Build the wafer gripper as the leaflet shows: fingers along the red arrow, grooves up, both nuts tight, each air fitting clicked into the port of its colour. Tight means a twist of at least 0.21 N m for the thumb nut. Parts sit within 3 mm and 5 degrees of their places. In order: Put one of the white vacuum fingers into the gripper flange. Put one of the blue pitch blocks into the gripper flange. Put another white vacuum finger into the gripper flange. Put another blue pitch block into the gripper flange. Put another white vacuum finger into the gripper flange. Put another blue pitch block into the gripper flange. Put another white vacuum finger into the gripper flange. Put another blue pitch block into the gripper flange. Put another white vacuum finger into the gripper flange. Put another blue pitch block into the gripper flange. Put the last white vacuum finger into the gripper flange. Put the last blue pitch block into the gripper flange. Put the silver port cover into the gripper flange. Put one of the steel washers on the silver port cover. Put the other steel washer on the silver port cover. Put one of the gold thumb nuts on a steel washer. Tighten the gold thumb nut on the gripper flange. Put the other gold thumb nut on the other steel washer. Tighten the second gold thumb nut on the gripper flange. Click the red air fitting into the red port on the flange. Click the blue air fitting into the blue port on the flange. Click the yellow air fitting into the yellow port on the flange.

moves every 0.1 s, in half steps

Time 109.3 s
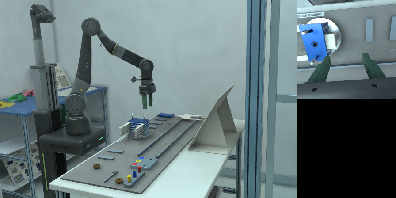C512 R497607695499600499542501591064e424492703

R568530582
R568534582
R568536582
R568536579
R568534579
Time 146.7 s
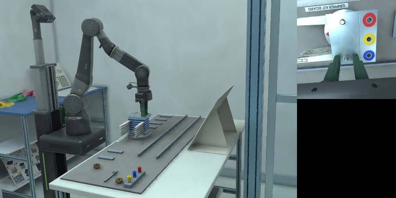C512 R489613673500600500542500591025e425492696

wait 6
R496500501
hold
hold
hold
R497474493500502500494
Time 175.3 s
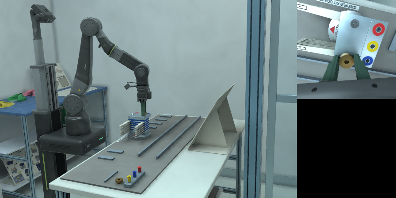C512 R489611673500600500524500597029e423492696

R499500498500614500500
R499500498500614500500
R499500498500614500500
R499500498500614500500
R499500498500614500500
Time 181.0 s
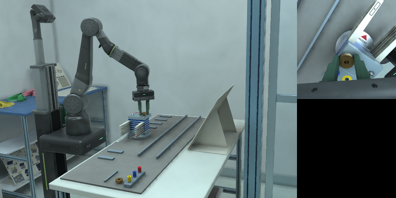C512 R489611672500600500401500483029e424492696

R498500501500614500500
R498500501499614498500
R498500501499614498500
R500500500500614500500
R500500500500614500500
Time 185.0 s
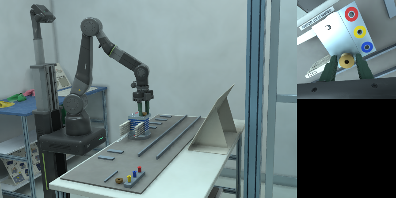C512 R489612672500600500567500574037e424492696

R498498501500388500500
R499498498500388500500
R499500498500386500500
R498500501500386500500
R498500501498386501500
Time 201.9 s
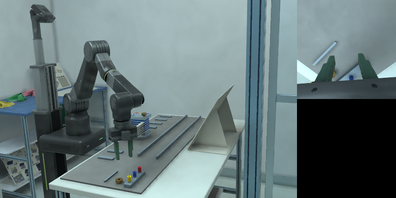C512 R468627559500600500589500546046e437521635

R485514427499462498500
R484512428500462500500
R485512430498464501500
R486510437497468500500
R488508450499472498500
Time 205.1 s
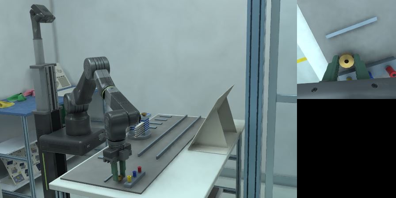C512 R465638541500600500563500578029e438537620

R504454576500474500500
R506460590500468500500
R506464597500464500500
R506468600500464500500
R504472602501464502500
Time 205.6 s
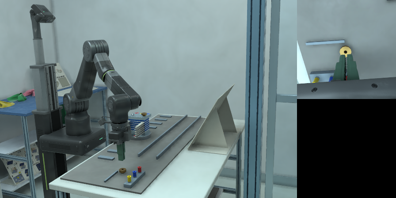C512 R466628564500600499538501593000e436519637

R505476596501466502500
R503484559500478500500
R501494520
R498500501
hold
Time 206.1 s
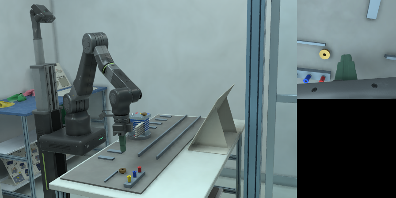C512 R467625577500600499522501598000e435512645

hold
R498506481500490500540
R497514461500480500540
R497520448500476500540
R496518447500474500540
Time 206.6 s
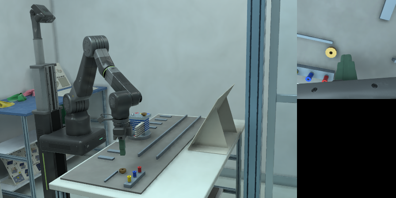C512 R466628570500600500510500599003e436516640

R497516451500476500540
R496512460500480500521
R498506478
hold
R498498501
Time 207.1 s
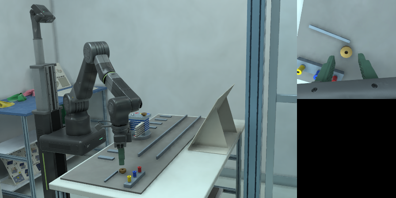C512 R466631561500600500496500600046e437522633

hold
R498502501
R501526502500498500500
R501548502
R501550502
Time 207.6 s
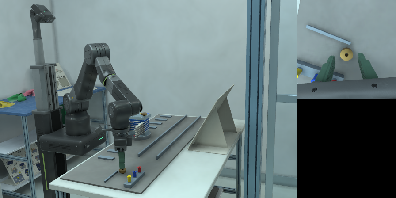C512 R466636561500600500496500600046e438525631

R500536503499500498460
R498520504499500498460
R497508502500500500460
R498500501498500501460
hold
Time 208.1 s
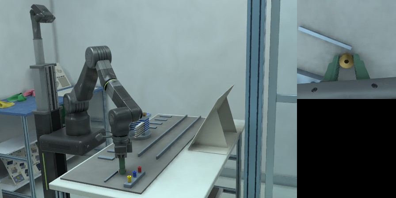C512 R466642561500600500496500600027e439527630

hold
hold
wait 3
R500476513499496498500
R501452527499492498500
R503440552500482500500
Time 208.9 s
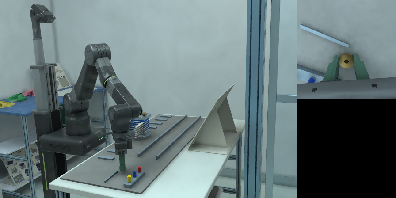C512 R466637563500600499493501600027e438523633

R505446573501474502500
R504452589500468500500
R505456596500464500500
R506462600501462502500
R506468600501462502500
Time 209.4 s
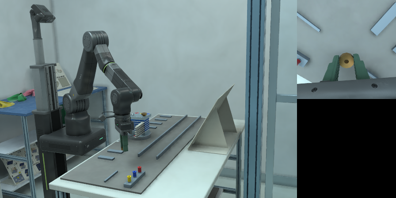C512 R468625585500600499464501593027e434508650

R506472600502464499500
R506472600502464499500
R506474600500464500500
R506474600501462502500
R505474599501462502500
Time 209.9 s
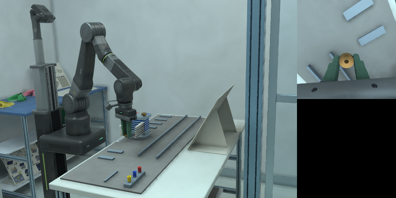C512 R469619612500600499435501576027e429498668

R505474599500464500500
R503474600502464499500
R505474599502462499500
R505474599501462502500
R506476600501464502500
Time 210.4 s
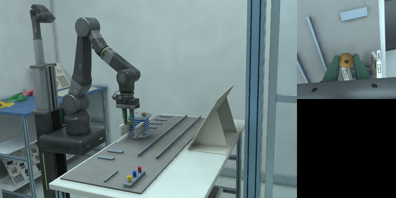C512 R471612638500600499413500549027e419492685

R506478600502464499500
R506478597502464499500
R506480597501464502500
R505486596501464502500
R506492590502466499500
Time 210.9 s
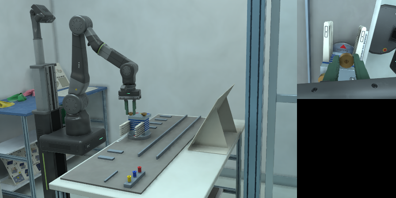C512 R472607664499600499402500517027e409488696

R505496580502470499500
R505504567503474500500
R504508553503480500500
R504506530500488500500
R500502510500496500500
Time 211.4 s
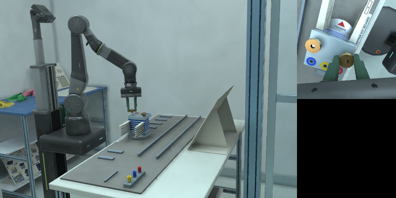C512 R473608680500600499400500496027e406488699

hold
hold
hold
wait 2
R500500497
hold
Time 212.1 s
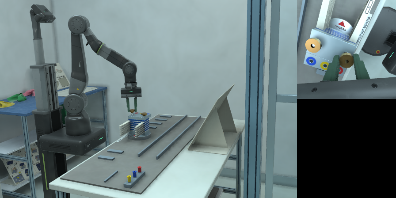C512 R473608680500600499400500496027e406488699

hold
hold
R500502500
R500504500
R500510500
R498514501
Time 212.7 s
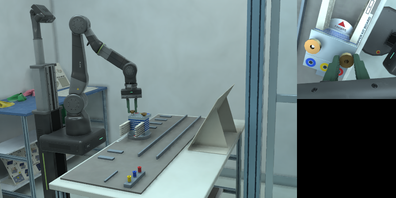C512 R473610680500600499400500496027e408488699

R498512501
hold
hold
R497502500500546500500
R497504500500592500500
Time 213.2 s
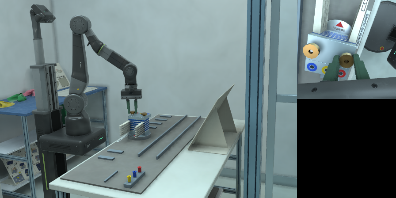C512 R473610680500600499402500518027e408488699

R497504500500612500500
R497504500500614500500
R497504500499616498500
R497504500499616498500
R499504498500614500500
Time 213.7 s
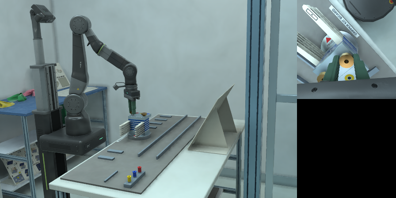C512 R473610680500600499466500594027e408488699

R499504498500614500500
R499504498499616498500
R499504498499616498500
R499504498500614500500
R499504498500614500500
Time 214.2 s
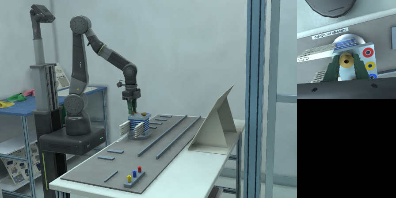C512 R473611680500600500564501577027e409488699

R499504498499616498500
R499504498499616498500
R499504498500614500500
R499504498502614499500
R499504498499616498500
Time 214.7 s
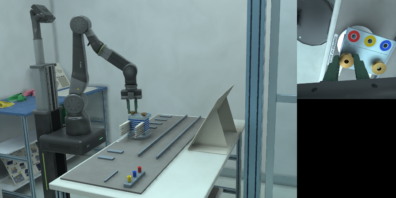C512 R473611680500600500599500483027e409488699

R499504498499616498500
R499504498499614498500
R497504500499614498500
R497504500499614498500
R497504500500608500510
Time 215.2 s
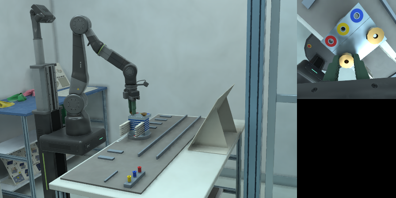C512 R473611680500600500536500407027e409488699

R497504500500570500500
hold
hold
hold
hold
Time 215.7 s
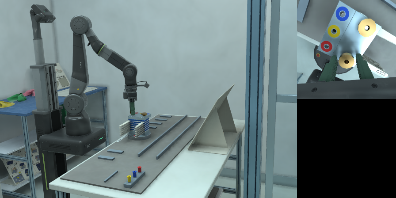C512 R473611680500600500516500401037e409489699

R500498500500494500500
R500498500500454500500
R499500498500412500500
R499500498500390500500
R500500500500386500500
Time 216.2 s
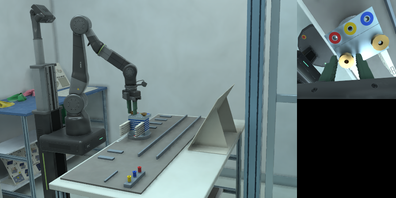C512 R473611680500600499572500430037e409488699

R500500500500386500500
R500500500500388500500
R499498498500388500500
R497498500500386500500
R498500501501386502500
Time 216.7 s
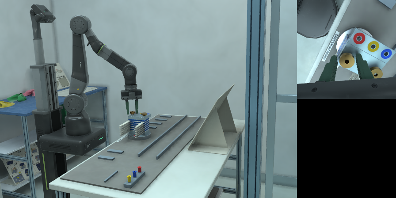C512 R473611680500600499596500527037e409488699

R500500500501386502500
R500500500500386500500
R499500498500386500500
R497500500498388501500
R500500500498388501500
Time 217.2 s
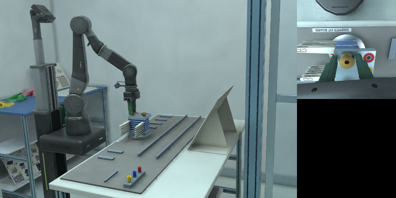C512 R473611680500600499525501597037e409488699

R500500500500386500500
R500500500500386500500
R499498498500386500500
R498498501500386500500
R500500500500386500500
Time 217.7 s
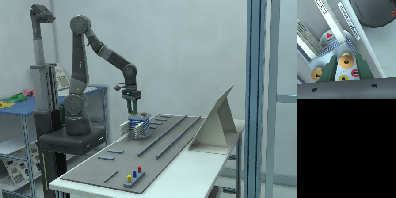C512 R473611680500600500428500570037e409488699

R500500500500388500500
R499500498498388501500
R497500500498386501500
R498500501500386500500
R500498500500386500500
